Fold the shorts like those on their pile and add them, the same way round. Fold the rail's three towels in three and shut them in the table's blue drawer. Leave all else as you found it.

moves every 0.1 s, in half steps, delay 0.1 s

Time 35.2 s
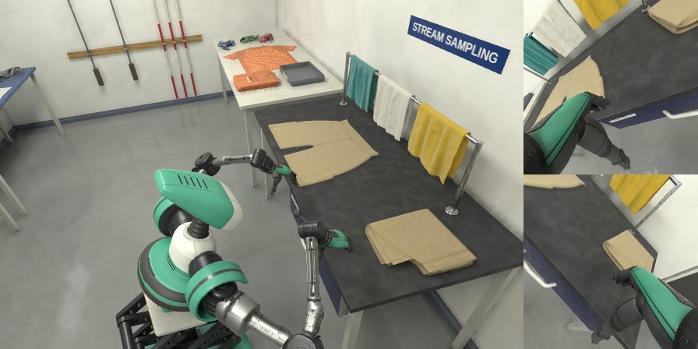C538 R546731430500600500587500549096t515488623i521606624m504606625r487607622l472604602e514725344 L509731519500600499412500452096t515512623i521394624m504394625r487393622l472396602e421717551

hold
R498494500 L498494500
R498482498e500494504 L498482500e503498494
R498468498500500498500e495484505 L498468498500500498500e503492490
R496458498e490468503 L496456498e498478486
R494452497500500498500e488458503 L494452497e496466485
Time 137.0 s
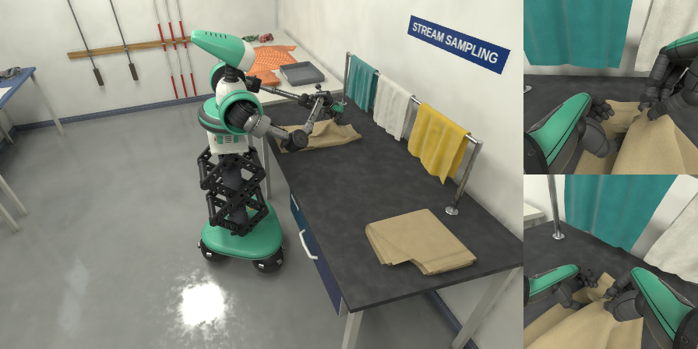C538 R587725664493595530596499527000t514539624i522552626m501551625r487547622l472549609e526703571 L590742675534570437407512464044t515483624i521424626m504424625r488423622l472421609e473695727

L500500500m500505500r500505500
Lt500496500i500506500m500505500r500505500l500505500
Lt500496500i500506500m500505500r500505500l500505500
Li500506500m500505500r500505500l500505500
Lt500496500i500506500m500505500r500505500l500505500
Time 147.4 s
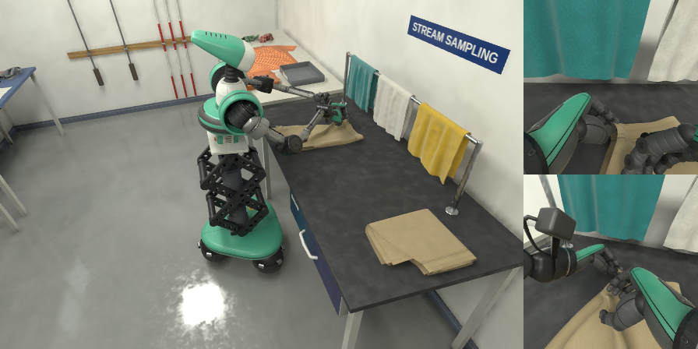C538 R586737674486583554597501524037t515521624i521573625m504573625r487572622l473575609e520711574 L612743681534570437407512464000t515455623i524446627m505459623r488453622l472451610e492691715

R501474474494496501500 L508500501
R506476470490494497500 L508500503
R508478467487490490500 L508500503
R513480461484484482500 L506500501
R519480458483482478500 L508500503
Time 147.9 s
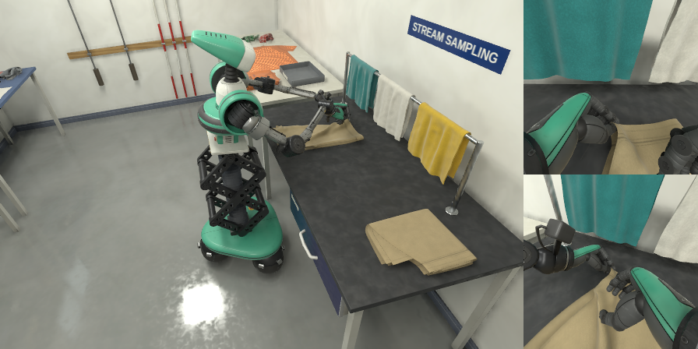C538 R588731666486588545595499530037t515521624i521573625m504573625r487572622l473575609e522709569 L614743681533570437407512465000t515455623i524446627m505459623r488453622l472451610e494692712

R524484455483480478500 L506500503
R526486453484480480500 L506500501
R528488453484484480500
R530490455486486482500 L504500500
R527494461488486484500 L504500502
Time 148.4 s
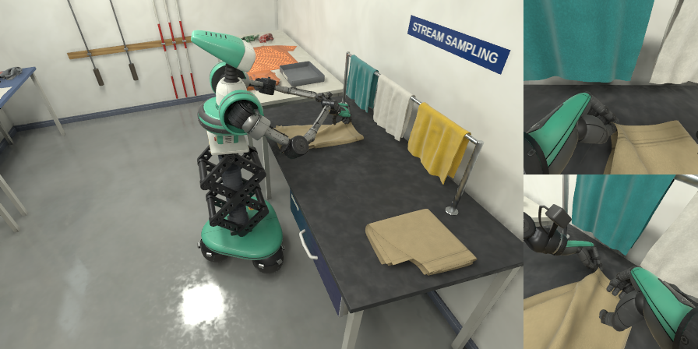C538 R595728654498595530588487546037t515521624i521573625m504573625r487572622l473575609e526705561 L616743682534570437407512464000t515455623i524446627m505459623r488453622l472451610e495692710

R524496467492488487500
R515498480
hold
R500498500500500500500
hold
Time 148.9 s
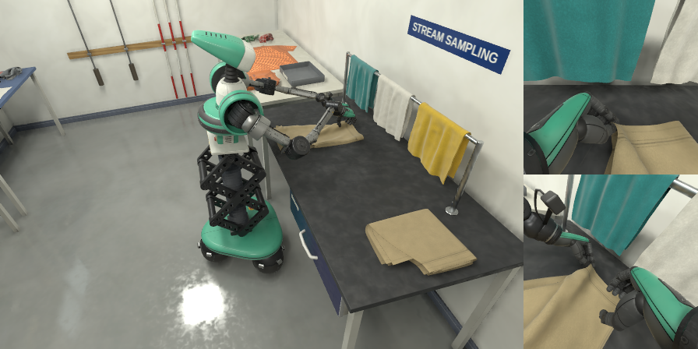C538 R599727648503597525583483553037t515521624i521573625m504573625r487572622l473575609e527703556 L616743682534570437407512464000t515455623i524446627m505459623r488453622l472451610e496693709

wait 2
Lt505469481i495525488m500503497r499498500l500498500
Lt502489494i497505498m499488503r499489501l498491501
Lt500514501i498488500m499480503r499476502l499480501
Lt500525502i499483499m499472503r500475501l500481500
Lt500530503i498482498m499476504r501486499
Lt500516501i499490499m500487501r501496498l501493499
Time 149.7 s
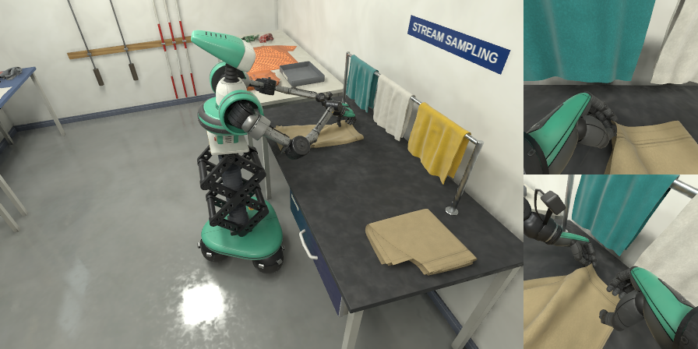C538 R599727648503597525583483553037t515521624i521573625m504573625r487572622l473575609e527703556 L616743682534570437407512464012t515465624i522436627m504440625r487431624l471434610e496693709

Lt500504500i499498499l501495499
Lt500499500
hold
Lt500499500
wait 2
L499498508
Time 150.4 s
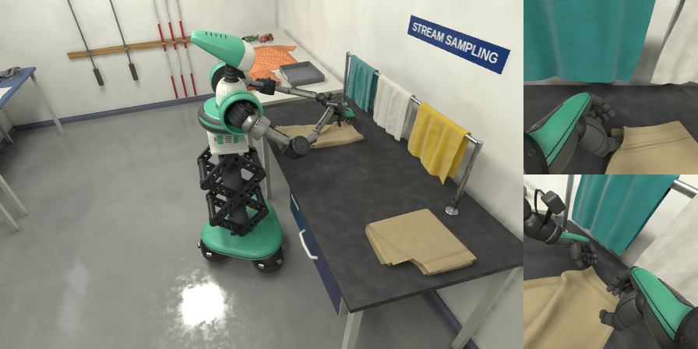C538 R599727648503597525583483553037t515521624i521573625m504573625r487572622l473575609e527703556 L616743682534570437407512464036t515479624i521427625m504428626r488428622l472425609e496693709

L500496516498500500500
L499494524
L497492524
L495488524
L495486522502500500500
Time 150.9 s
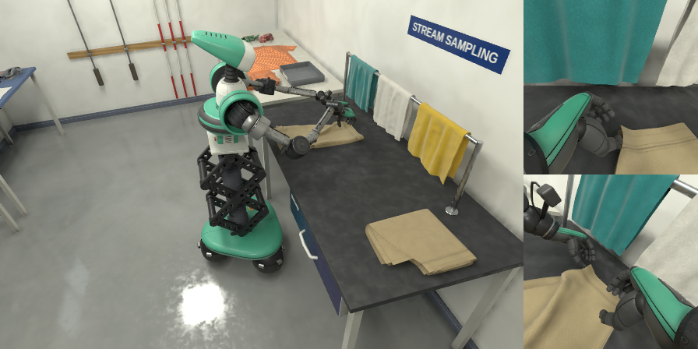C538 R599727648503597525583483553037t515521624i521573625m504573625r487572622l473575609e527703556 L616742687534569436407512464036t515479624i521427625m504428626r488428622l472425609e495693710

L496484518512504499500
L495480509522510501500
L491476505526512501500
L490472503528512499500
L486472502530512500500
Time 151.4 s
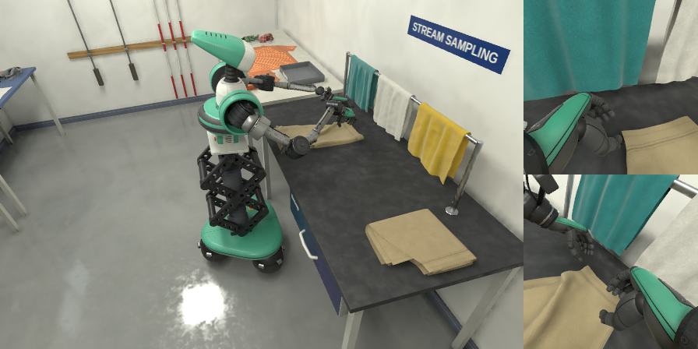C538 R599727648503597525583483553037t515521624i521573625m504573625r487572622l473575609e527703556 L614737690530578445405517472036t515479624i521427625m504427626r488428622l472425609e494689714

L484472500530514502500e495460526
L480472498528512501500
L478470495526512501500
L478472495522510501500
L481472494520510500500
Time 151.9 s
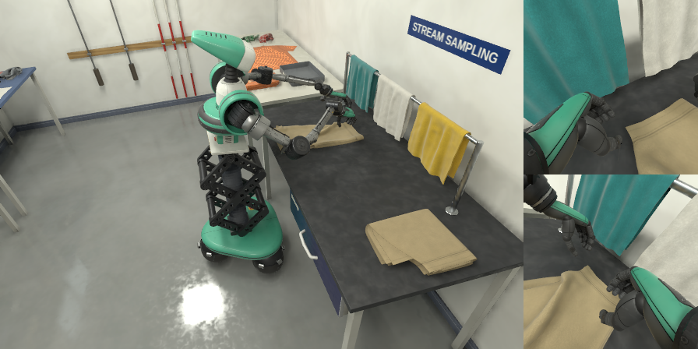C538 R599727648503597525583483553037t515521624i521573625m504573625r487572622l473575609e527703556 L610731691525590464403522488036t515479624i521427625m504427626r488428622l472425609e492680721

L483476494518508500500
L485478494516506500500
hold
L496496498502502500500
hold
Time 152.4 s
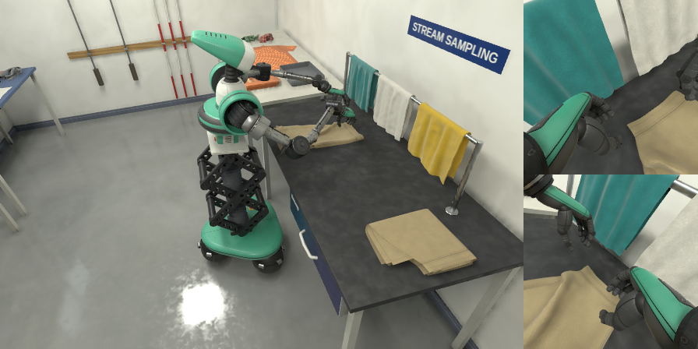C538 R599727648503597525583483553037t515521624i521573625m504573625r487572622l473575609e527703556 L606726690524594475403523496036t515479624i521427625m504427626r488428622l472425609e490675724

hold
R503500492498498498500 L494498487502498502500t500503500i500498500m500498499r500497500l500497500
R506500483496496498500 L487498474505494505500t500508500i500492500m500492499r500491500l500493500
R511498477496496498500 L484500464507490505500t500513500i500487500m500487500r500487500l500487500
R513498473495496495500 L483502460507490507500t500516500i500484500m500484500r500484500l500484498
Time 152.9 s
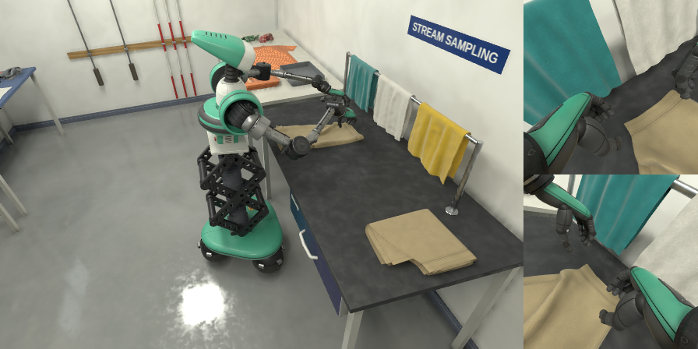C538 R600727646504597524582483554037t515521624i521573625m504573625r487572622l473575609e527703555 L604726687522595477403521494047t515484625i521422625m504422625r488421622l472420609e490675724

R514500471495494495500e504488480 L479504457509488507500t500518500i500483500m500483500r500484500l500485496
R514500471495492495500 L477504455509486507500t500518499i500486501m500483500r500486500l500487495
R516498470495492495500 L476506451509486509500t500513499i500488500m500487500r500487500l500490496
R516500470493492493500 L474510450511486509500t500507499e520496482
R518500468493492493500 L474512450513484510500i500497499
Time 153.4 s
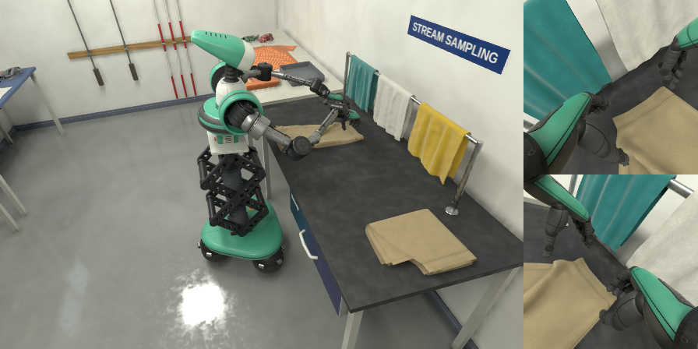C538 R604727638507598519578482560037t515521624i521573625m504573625r487572622l473575609e528700551 L598728675518598487403516484096t515509624i521398625m504397625r487397622l472398603e492675722

R518500468493492495500 L474512452513484510500
R516498468493492495500 L473512454511484511500
R516498470493492493500 L473514456511482511500
R516498472493492493500 L471516458509482509500
R516498472 L471520460507484509500
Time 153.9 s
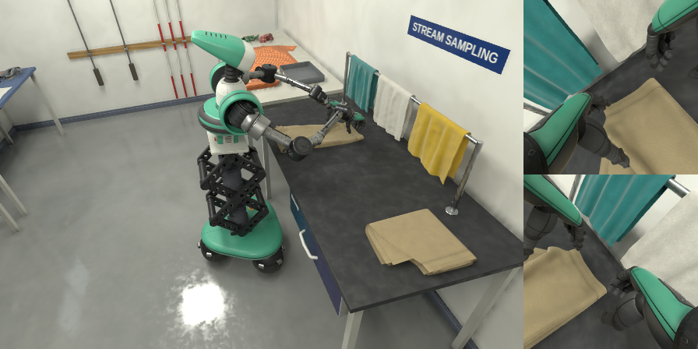C538 R609727630512598513572482567037t515521624i521573625m504573625r487572622l473575609e528698547 L591731664510600500405509470096t515511624i521396625m504396625r487395622l472398604e498675716

R515500474 L470526464503484508500
R515500476 L472532466499484508500
R515498480 L473534471497484506500e511512477
R512498481 L477532477497486506500
R508498485 L482528484499488506500
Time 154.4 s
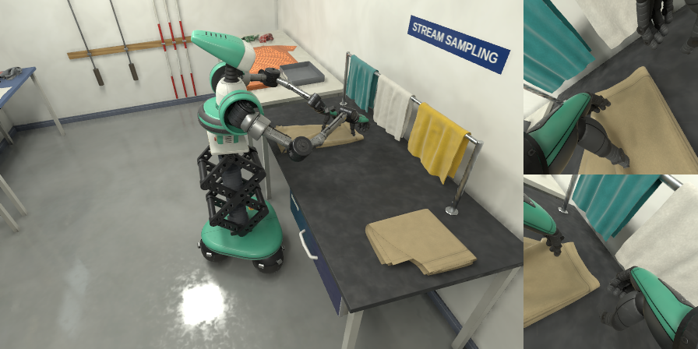C538 R613727624512598512571483568037t515521624i521573625m504573625r487572622l473575609e528697545 L583739656504600501410504456096t515511624i521396625m504396625r487395622l472398604e502678709

R505500489 L485528492500492504500
R505500493 L488524501500496502500
R505500495 L491522507
L493518509
R502498498 L495514509
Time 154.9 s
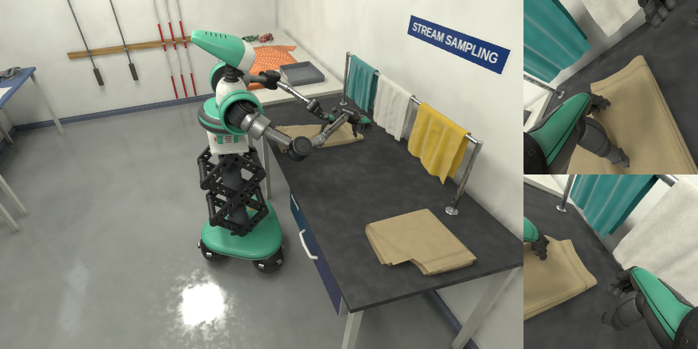C538 R614728621512598512571483568037t515521624i521573625m504573625r487572622l473575609e528697544 L580746655501600501412501452096t515511624i521396625m504396625r487395622l472398604e502682707

R500498498 L497506506
L498502502
hold
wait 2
L497498508
L492498513
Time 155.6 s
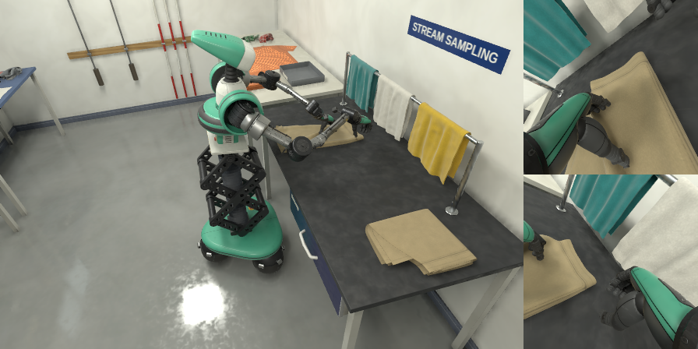C538 R615727621512598512571483568037t515521624i521573625m504573625r487572622l473575609e528696544 L579747656501600501412501452096t515511624i521396625m504396625r487395622l472398604e501682708

L488498519
L485500520
L485500524
L484500528e485492526
L482500530500498500500e482490528
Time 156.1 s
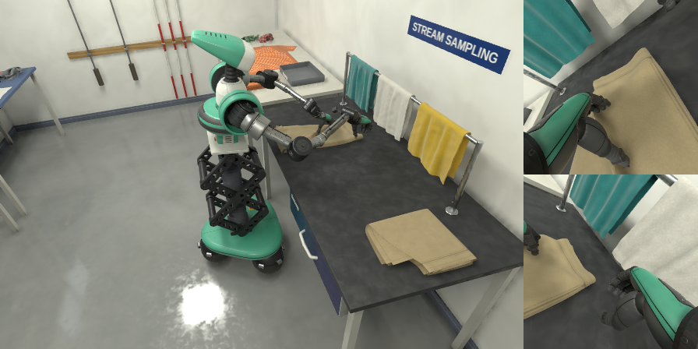C538 R615727621512598512571483568037t515521624i521573625m504573625r487572622l473575609e528696544 L577747661501600501412502452096t515511624i521396625m504396625r488395622l472398604e498682712

L480500532
L478500536
L475500537
L471500539
L469500543
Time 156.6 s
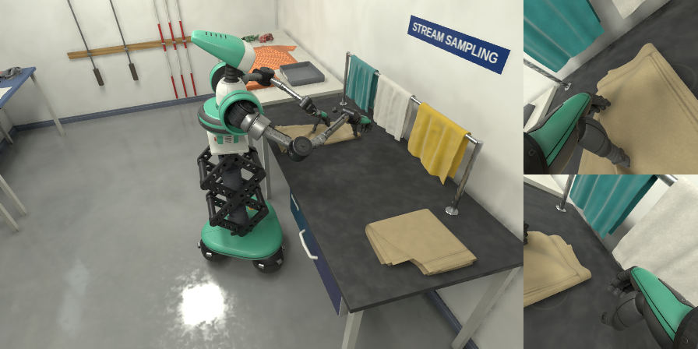C538 R615727621512598512571483568037t515521624i521573625m504573625r487572622l473575609e528697544 L572747669501600501413502451096t516511624i521396625m504396625r488395622l472398604e493681720

L466500544500500500500
L466500546t498500500
L470500545e462486534
L475500541
L482496534
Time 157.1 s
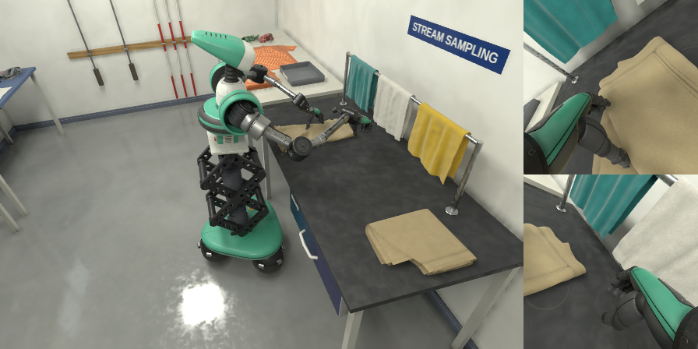C538 R614727621512598512571483568037t515521624i521573625m504573625r487572622l473575609e528697544 L563747681502600501413502451096t515511623i521396625m504396625r488395622l472398604e483679729

L488492529t501500500
L493480525
L495468522
L498460520
L500460516
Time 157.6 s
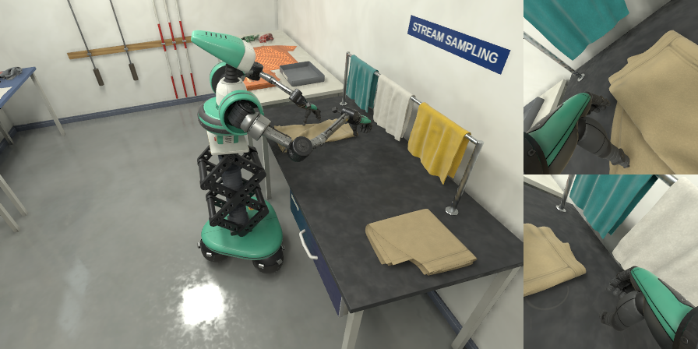C538 R615727621512598512571483568037t515521624i521573625m504573625r487572622l473575609e528697544 L560743688502600501413502451096t515511624i521396625m504396625r488395622l472398604e476676734

L501462512
L501466508
L502480504
hold
hold
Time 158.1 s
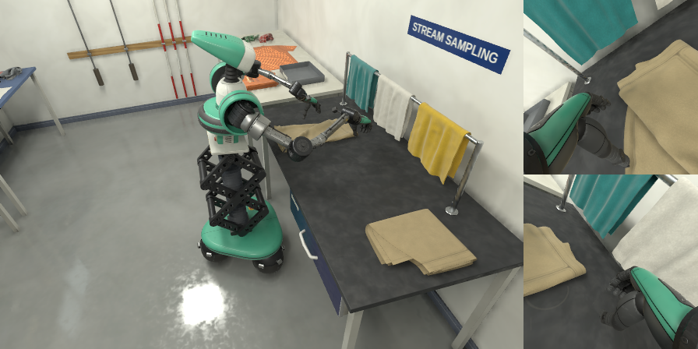C538 R614727621512598512571483568037t515521624i521573625m504573625r487572622l473575609e528697544 L561735691502600501413502451096t515511623i521396625m504396625r488395622l472398604e474673735

hold
B497501500
B489505500
B477509501
L492496503 B464514501
B454518502
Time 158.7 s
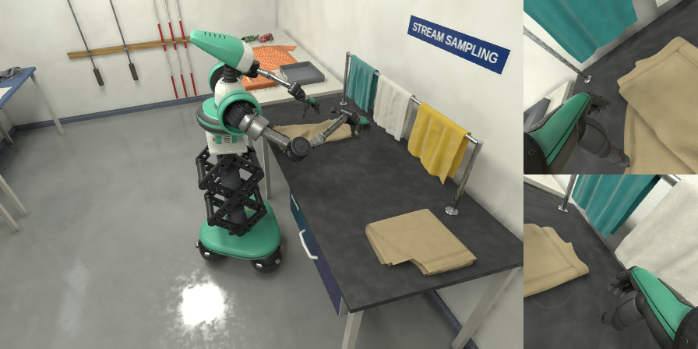C538 R611729622512599512571483568037t515521624i521573625m504573625r487572622l473575609e524697545 L557735692501600501413501451096t515511623i521396625m504396625r488395622l472398604e469673736

B447521502
B443523502
B441524502
B442523502
B446521502
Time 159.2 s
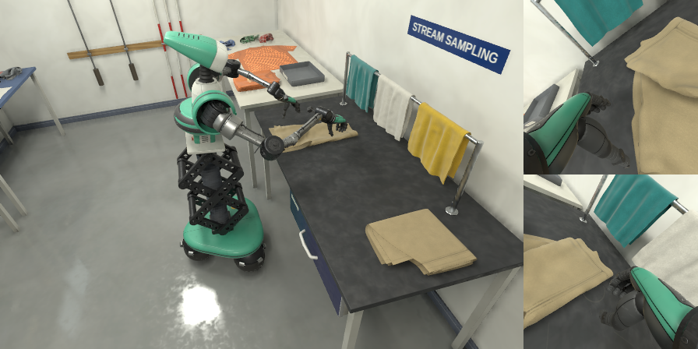C538 R580728627512598512571483568037t515521624i521573625m504573625r487572622l473575609e495697550 L526735697501600501413502451096t515511623i521396625m504396625r488395622l472398604e439673741

B454518502
B463515502
B475510501
B488505500
L506502499
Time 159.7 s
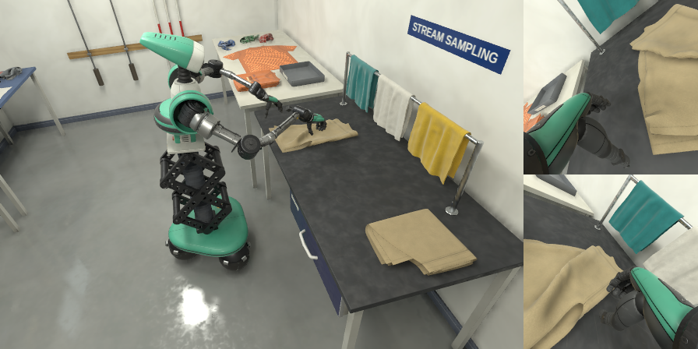C538 R556727632513598512570482569037t515521624i521573625m504573625r487572622l473575609e472697553 L501734701502600501413502450096t515511623i521396625m504396625r488395622l472398604e415673744

hold
hold
hold
hold
hold
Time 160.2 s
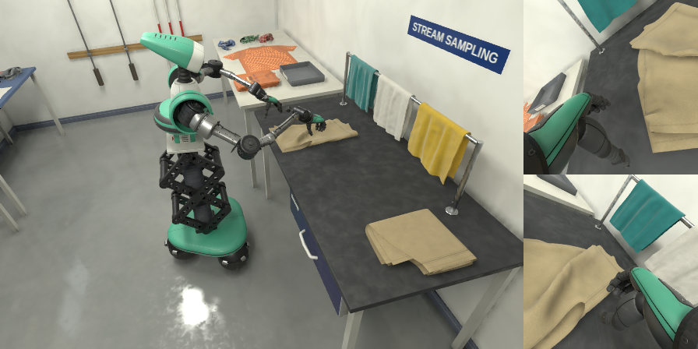C538 R556728632512598512570483569037t515521624i521573625m504573625r487572622l473575609e471697554 L502735701501600501413502450096t515511623i521396625m504396625r488395622l472398604e414673744

hold
R486506498500504502500t500498500i500502500m500502500r500503500l500503500 L503502492500508500500t500495501i500503501m500502500r500501500l500502501
R468508496498508504500t500494500i500506500m500506500r500506500l500506500 L502504486500516500500t500490501i500510501m500507500r500506500l500506503
R454512494496512503500i500505500 L500506480500522500500t500486501i500514501m500512500r500511500l500510505
R448516494495512505500m500503500 L503506474500526500500t500488500m500512500r500511500l500511504
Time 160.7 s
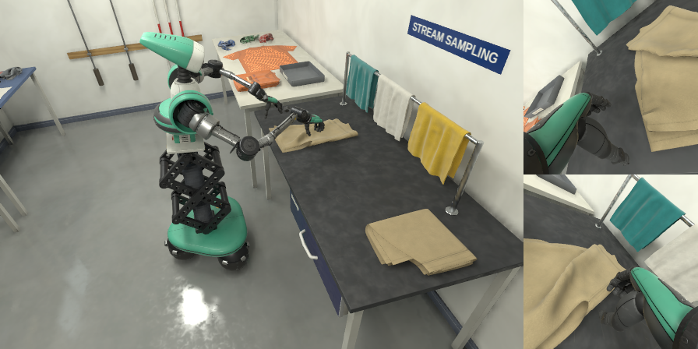C538 R553728631511599512572484567041t515519624i521575625m504575625r487575622l472578610e470698552 L502735700502600501411502455091t515505624i521401626m504399625r488397622l473402606e414673744

R442520493495514505500 L506508470500530502500t500490499i500509499m500512500r500511500l500511502
R438522493495516507500 L506508468500532502500t500489500i500509500m500512500r500511500
R432522492495518507500 L506510468500534500500t500494500i500510500m500511500r500511500l500504500
R432522492495518507500 L504510468500536500500t500495500i500505500m500505500r500504500l500503500
R432522494495516507500 L504508468500534502500t500501500i500499500m500501500r500505500l500503500
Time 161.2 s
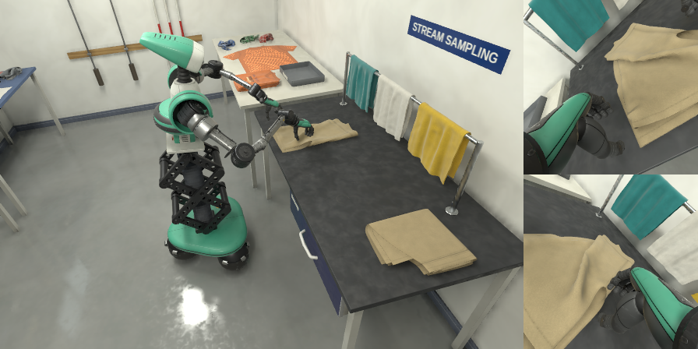C538 R538733629508599506582490557048t515515624i521578625m504578625r487578622l473581610e464702545 L503737692501600501402501480054t515488625i521418626m504419625r488416622l473416609e415674744

R434522492495516509500 L506508470498534502500t500492499i500503499m500502499
R438520493495516507500 L506508470498532500500t500499500i500502500m500502500r500502500e508494497
R444518493495514507500 L505508472500528500500t500495500i500504500m500502500r500501500
R454516494495512505500 L505504478500524500500t500502500i501500500m500500501
R464512496495508505500 L502504484500520500500
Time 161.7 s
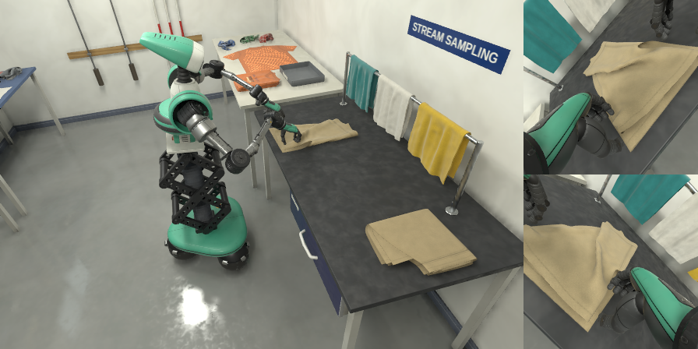C538 R521739627502600502590497544048t515515624i521578625m504578625r487578622l473581610e458707541 L504740685500600500400500510047t515483624i521422625m504422625r488421622l473419609e417673743

R478508497498504504500 L501502490i500499500
hold
R498500500
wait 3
L498500500
hold
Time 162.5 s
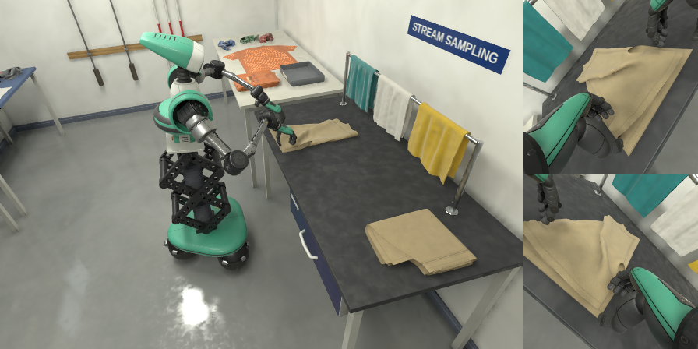C538 R516741626500600500591500541048t515515624i521578625m504578625r487578622l473581610e457708540 L505740682500600500402500519048t515485624i521422625m504421626r488421622l473419609e418673742

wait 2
R498506502 L498504500500498500500t500505500i500495500m500495499r500495500l500496500
R498514504 L496510500500496500500
R495520505 L494516499498494500500m500496500l500496500
R495522505 L494518497498492500500
R493524505 L494520497500490500500
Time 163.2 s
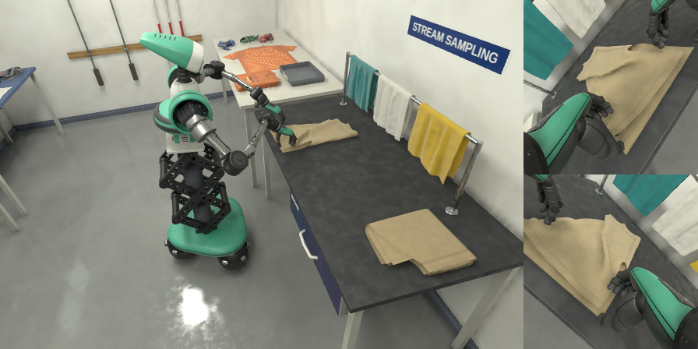C538 R516743627500600500591500541048t515515624i521578625m504578625r487578622l473581610e456709541 L504742682500600500401500516057t515489624i521417625m504417625r488416622l473415609e417674742

R493524505 L494520497500490500500
R495520505e500502502 L496518500500492500500
R497516506 L496514500500494500500
L498508500500496500500
L498502500
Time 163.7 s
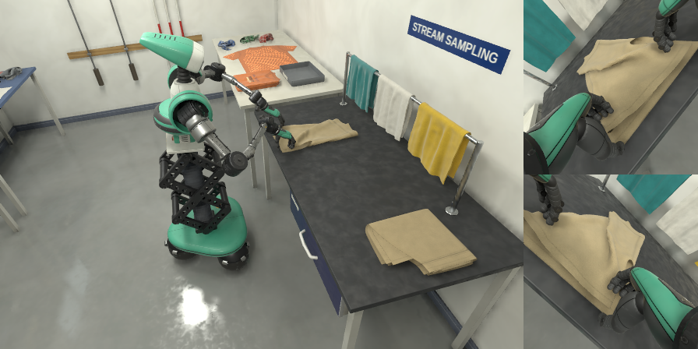C538 R514749629500600500591500541048t515515624i521578625m504578625r487578622l473581610e455710541 L503747682500600500400500508058t515490624i521417625m504416626r488416622l472414609e418677742

R498502500
R498502500498502500500
hold
R500502500500500500500
R500502500
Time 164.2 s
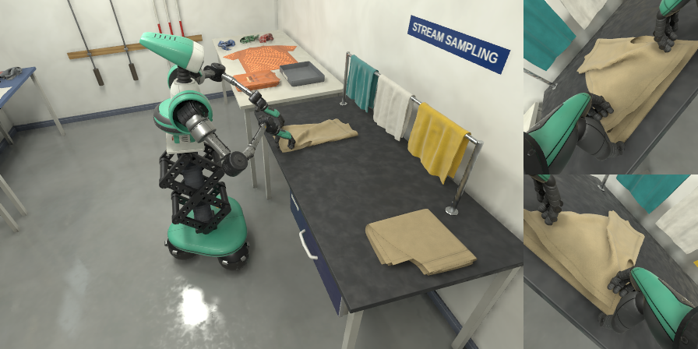C538 R514749629500600500592500540048t515515624i521578625m504578625r487578622l473581610e455710542 L503748682500600499400500508058t515490624i521417625m504416626r488416622l472414609e418678742

Ri501501501 L500500500
Rm500501501
L500502500
R500504500 L500504500
L500506500
R500506500 L500506500
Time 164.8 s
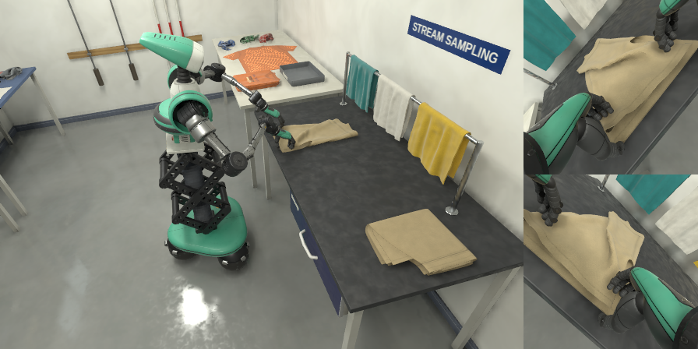C538 R514749629501600500591499540048t515515624i521578626m504578626r487578622l473581610e455710541 L503748682500600499400500508058t515490624i521417625m504416626r488416622l472414609e418678741

Ri500501500 L500506500
L500506500
L500506500
Ri500501499
Rm499500499 L500506502
hold
Lm501500500
Li500499500
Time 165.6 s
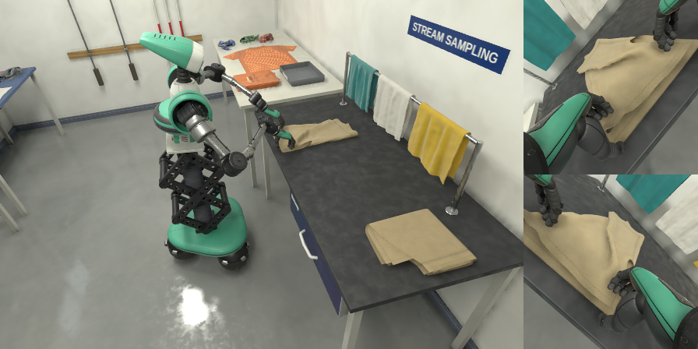C538 R514749629501600500591499541048t515515624i521578625m503578625r487578622l473581610e455710541 L503749682501600499400501508058t515490624i521417625m504417625r488416622l472414609e418678741

Ri501500501m500500501
R500504500
Rt500503501i500498501m501498501r500497500l500499500 Lt500496500i500503500m500503500r500503500l500503500
Rt500505500i500495500m500495500r500495500l500496500 Lt500494500i500505500m500505500r500505500l500505500
Rt500505500i500495500m500495500r500495500 L500506500i500505500
Rt500505500i500495500m500495500r500495500l500496500 L498508500t500495500i500505500m500505500r500505500l500504500
Rt500504500i500495500m500495500r500495500l500496500 Li500505500m500505500r500505500l500505500
Rt500504500i500495500m500495500r500495500l500496500 L496506500t500496500i500505500r500506500
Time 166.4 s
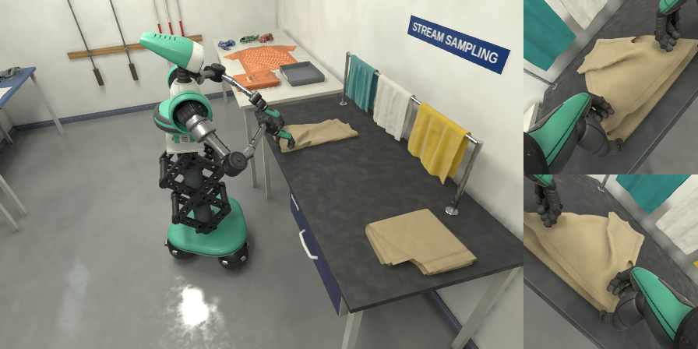C538 R514749629501600500591499541037t515521624i521573625m504573625r487572622l472576609e455710541 L503749682501600499400501508048t515484624i521421625m504421625r488422622l473421609e418678741

Rt500504500i500495500m500495500r500495500l500496500 Li500505500m500505500r500506500l500505500
Rt500504500i500495500m500495500r500495500l500496500 Lt500496500i500505500m500504500r500506500l500505500
Rt500505500i500495500m500495500r500495500l500496500 Li500505500m500504500r500506500l500505500
Rt500505500i500494500m500494500r500495500l500495500 L498508502t500496500i500505500m500504500r500506499l500505500
Rt500505500i500494500m500494500r500494500l500495500 Lt500496500i500505500m500504500r500506499l500505500
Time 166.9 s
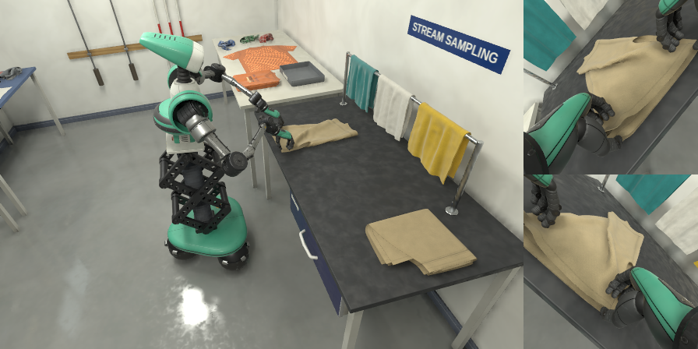C538 R514749629501600500591499541025t515527625i521567626m504566626r487564622l472569610e455710541 L503749681501600499400501508038t516479624i521426626m504426625r488432622l472429609e418678741

R498508498t500505500i500494500m500494500r500494500l500494500 Li500506500m500504500r500506500l500505500
Rt499505500i500493500m500494500r500494500l500494500 L496506502t499496500i500506500m500504500l500505500
R498506498t499506499i500493499m500494499r500494500l500494500 Lt499496500i500506499m500504500r500505500l500505500
Rt500507499i500492499m500493499r500494500l500494500 L498508502t500496500i500507499m500505500r500505500l500505500
Rt500507499i500498499m500494499r500494500l500494500 Lt500496500r500505500l500505500
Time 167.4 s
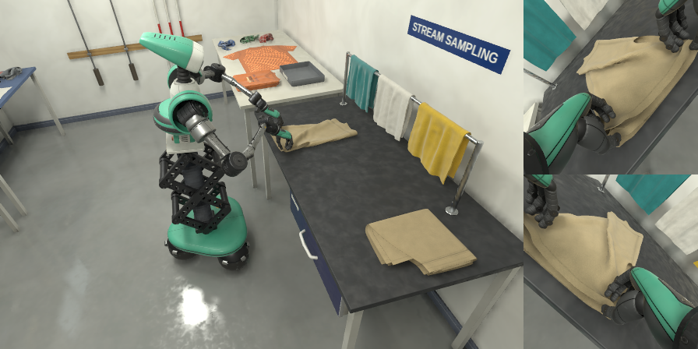C538 R514749629501600500591499541012t515532625i521560626m504558626r487554622l472560610e455710541 L503749681501600499400501508028t515474624i522431625m504431625r488440622l472437609e418678741

Rm500495500r500494500l500494500 Lt500496500m500505500r500505500l500505500
Rt500507499m500495500l501494500 Lt500495500i499505500m500504500r500506500l500506500
Rm500495500l501494500 Lt500495500m500504500r500506500l500506500
Rt499506500m500494500 Lt500495500i500505500m499505500r500506500l500506500
Rt499506500m500499499 Lt500495500i500506500r500505499l501506500
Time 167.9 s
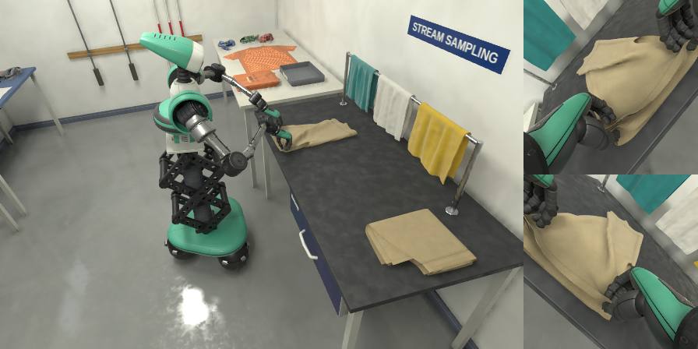C538 R514749629501600500591499541003t516537625i521559625m504552626r487548622l473551610e455710541 L503749681501600499400501508017t515468625i521436626m504437625r488448622l472446609e418678741

Rt499507500 Lt499495500i500506500m500505500
Rm501497499r500501500l500501499 Lt499494500i500507500m500505500
Rt501519492i500492497m501492497 Lt499494500i500508499m500505500r500501500
Rt503534483i499483494m501488495 L498508504t500493499m500506500l500501500
Rt505543474i499479491m501484492 Lt500491499i500503499m500506500
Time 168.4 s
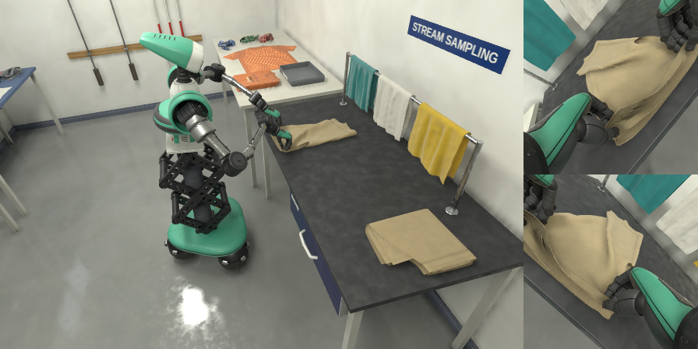C538 R514749629501600500591499541000t516540625i521557625m504552626r487548622l473550609e455710541 L503748681501600499400501508006t515463626i521442627m504442626r487452622l473451609e418678741

Rm502485492 Lt500493499i499504499m500502499r500498500l500498500
Rr500499500l500499500 L496508502t501479493i499512496m501506497
Lt503465483i498521492m501511495r500499500l500499500
Ri497481491m502487493 Lt505457474i498526488m501514493
hold
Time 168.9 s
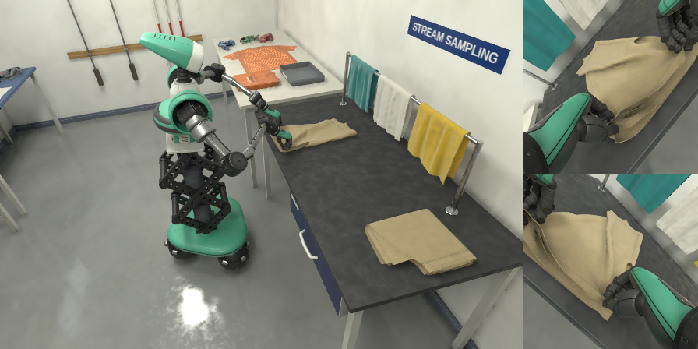C538 R514749629501600500591499541000t517542625i523556625m503549625r487548622l473549609e455710541 L503748681501600499400501508001t516459625i518443626m504443626r487451622l473449609e418678741

Rm502487493
hold
R500506500 Lr500501500
L498506502
hold
L498508502
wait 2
R502498500500500498500 L500500502
R504488502 L502490502500498498500
